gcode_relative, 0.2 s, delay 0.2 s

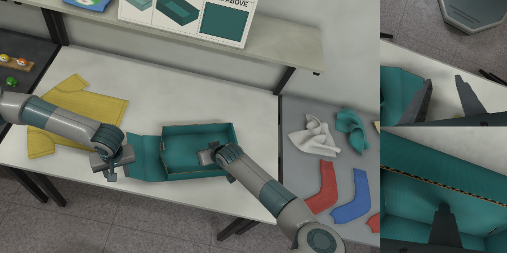R 719 -248 779, 41 30 -86, -60 80 -1, 0. L 504 13 815, 1 -2 -100, -59 81 -2, 48. Base. Camera 194 -204 1745, 54 3 -84, 28 -95 14

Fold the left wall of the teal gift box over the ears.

T2 G91 G1 X0.0 Y0.0 Z0.0 A0.0 B0.0 C0.0 S49.6
